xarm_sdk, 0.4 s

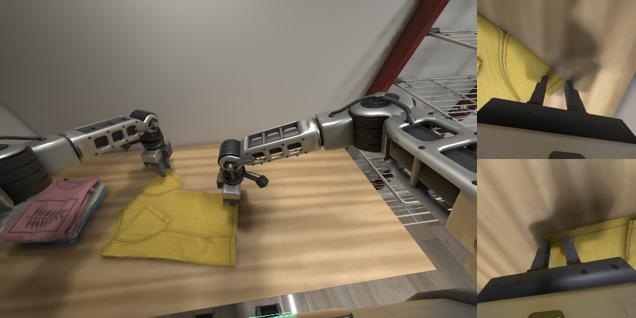R 395 -20 836, 0 0 -100, -99 17 0, 26. L 540 228 835, -9 1 -100, 98 -17 -9, 33. Base. Head -6 49. Camera 118 -8 1346, 66 -7 -75, -10 -99 0
right.set_servo_cartesian([395.4, -19.8, 835.6, 179.8, 0.0, -99.9])
right.set_gripper_position(203)
left.set_servo_cartesian([539.9, 228.4, 835.0, -175.0, 0.1, 80.2])
left.set_gripper_position(259)
base.move(0.0, 0.0, 0.0)
head.move(-5.8, 48.7)

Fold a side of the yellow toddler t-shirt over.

right.set_servo_cartesian([394.0, -19.6, 833.9, 179.8, 0.0, -99.8])
right.set_gripper_position(180)
left.set_servo_cartesian([537.1, 228.6, 832.9, -173.9, 0.1, 80.2])
left.set_gripper_position(237)
base.move(-0.2, 0.0, 0.0)
head.move(-5.6, 48.6)
